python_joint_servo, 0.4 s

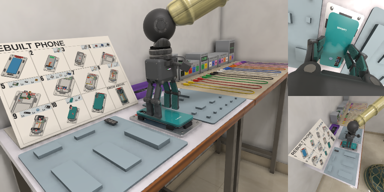R joints 141 24 38 103 -45 -64 46, 724 -122 927, 0 0 -100, 3 100 0, 69. Torso joints 442. Camera 370 319 1140, 67 -69 -29, -73 -68 -7
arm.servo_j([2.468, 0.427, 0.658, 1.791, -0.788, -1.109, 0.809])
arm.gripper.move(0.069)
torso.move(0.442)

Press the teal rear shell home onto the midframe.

arm.gripper.move(0.024)
